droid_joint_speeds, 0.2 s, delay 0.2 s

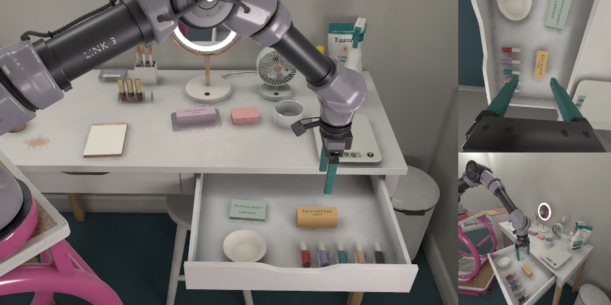R joints 13 67 -10 70 0 52 3, 892 -325 834, 0 0 -100, 70 71 0, 68. Camera 153 -772 1606, 53 56 -64, 72 -69 -1

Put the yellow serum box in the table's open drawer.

done
